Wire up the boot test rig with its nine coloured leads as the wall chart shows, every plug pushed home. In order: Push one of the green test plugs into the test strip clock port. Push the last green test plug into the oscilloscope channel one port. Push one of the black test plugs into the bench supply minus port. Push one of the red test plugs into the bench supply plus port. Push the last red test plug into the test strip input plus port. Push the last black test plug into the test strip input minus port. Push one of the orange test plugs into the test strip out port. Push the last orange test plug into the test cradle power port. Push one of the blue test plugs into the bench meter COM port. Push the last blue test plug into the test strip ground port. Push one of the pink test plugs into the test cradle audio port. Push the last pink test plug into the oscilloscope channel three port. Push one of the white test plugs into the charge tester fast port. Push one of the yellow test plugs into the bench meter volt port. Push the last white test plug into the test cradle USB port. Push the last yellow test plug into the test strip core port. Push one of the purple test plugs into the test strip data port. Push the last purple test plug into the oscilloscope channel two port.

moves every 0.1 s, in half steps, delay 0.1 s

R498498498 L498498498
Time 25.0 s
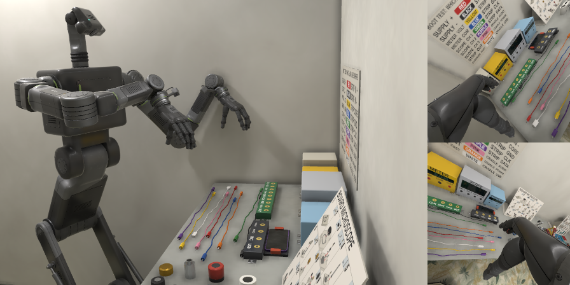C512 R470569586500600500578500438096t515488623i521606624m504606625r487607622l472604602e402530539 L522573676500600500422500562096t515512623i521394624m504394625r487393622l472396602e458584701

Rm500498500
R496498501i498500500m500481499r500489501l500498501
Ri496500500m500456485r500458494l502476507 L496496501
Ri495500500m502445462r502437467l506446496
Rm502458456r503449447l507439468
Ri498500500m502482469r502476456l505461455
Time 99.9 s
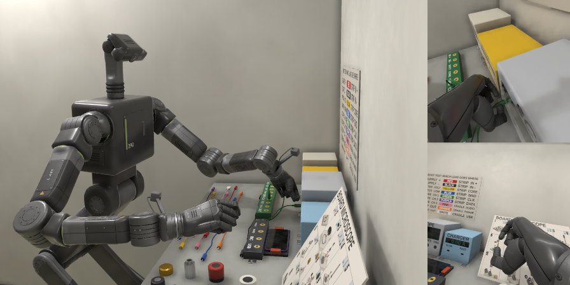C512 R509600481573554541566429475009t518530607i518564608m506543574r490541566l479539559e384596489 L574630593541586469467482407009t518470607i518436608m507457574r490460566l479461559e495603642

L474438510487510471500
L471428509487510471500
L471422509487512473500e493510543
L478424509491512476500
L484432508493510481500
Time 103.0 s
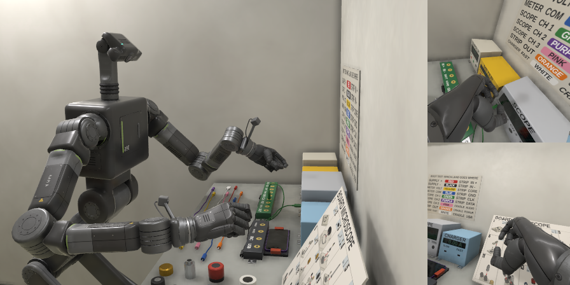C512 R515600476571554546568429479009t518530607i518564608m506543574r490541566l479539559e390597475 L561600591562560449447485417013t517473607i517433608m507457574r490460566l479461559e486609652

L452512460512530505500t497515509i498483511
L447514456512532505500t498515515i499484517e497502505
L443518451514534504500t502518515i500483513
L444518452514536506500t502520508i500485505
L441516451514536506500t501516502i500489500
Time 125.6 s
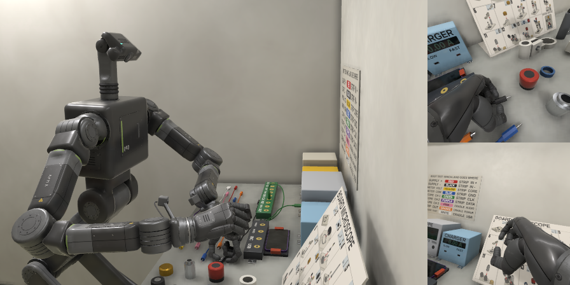C512 R515600476571554546568429479009t518530607i518564608m506543574r490541566l479539559e390596475 L501647518479590461409497542008t517470606i518437607m507457574r490459566l479461560e492599626

L499504502
L499506502i500500501
L499508502
hold
L499510502t500495500i500504501
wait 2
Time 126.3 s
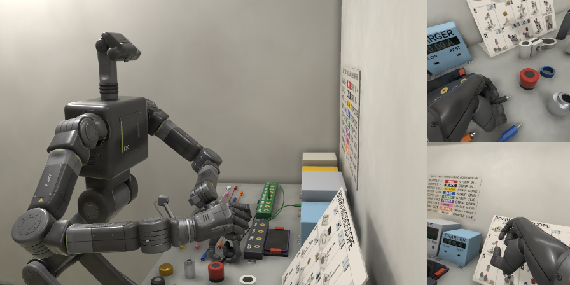C512 R515600476571554546568429479009t518530607i518564608m506543574r490541566l479539559e391596475 L501648517479590461409498542007t518469606i518437607m507457574r490459566l479461560e491599626

Li500504501
Li500504501
Lt500503500i500499501
Lt500496497i501504498m500500499r500500499l500500499
Lt501489494i502509495m500500497r500500497l500500497
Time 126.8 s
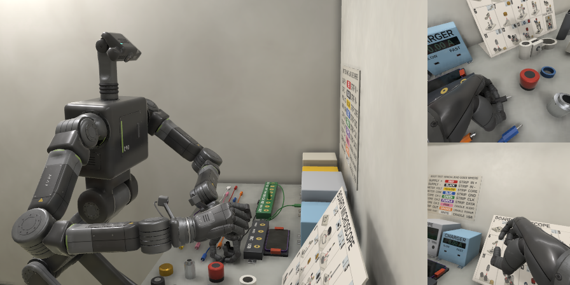C512 R515600476571554546568429479009t518530607i518564608m506543574r490541566l479539559e391596475 L501648517480590461409498542002t518466606i518442607m507457574r490459566l479461560e491599626

L497510503t501485492i502513493
Lt501486493i502513494m500500497r500500497
Lt501486493i501514493m500500497r500500497l501500498
Lt501486493m500500497l501499498
L499510504i501515492m500500497r500500497l501499498
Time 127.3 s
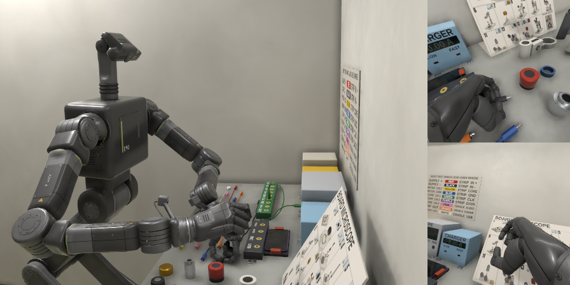C512 R515600476571554546568429479009t518530607i518564608m506543574r490541566l479539559e390596475 L501648517479590461409497542000t518464605i520442606m507457570r491460562l479461556e491599626

Lt502486492i503514493m500500497r499500497l500500498
hold
Lm500500497r500499497l500500498
L499490504
L497474509
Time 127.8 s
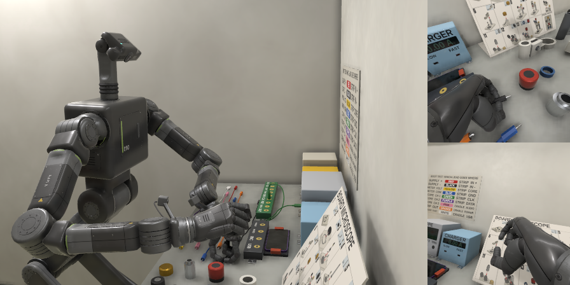C512 R515600476571554546568429479009t518530607i518564608m506543574r490541566l479539559e390596475 L501648517479590461409498542000t518464605i519443606m507457566r490460558l479460553e491599626

L493454512t502487493i503512493m500499498r499499499l500499499
L487438519t501492496i502508496r499499499l500499499
L475432527500498500500t501495497i501506497e517482516
L459432536500496500500t500494497m500499499r500499499l500499499e515486516
L444438542500494500500t501491496i501508496e509494516
